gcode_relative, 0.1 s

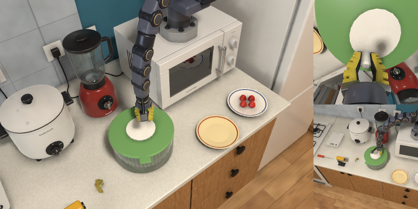R 345 219 159, 0 0 -100, 79 -61 1, 16. Camera 697 859 992, -37 -58 -73, -80 59 -6

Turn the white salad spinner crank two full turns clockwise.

G91 G1 X-1.4 Y3.9 Z0.0 A0.0 B-0.1 C-5.6 S8.1
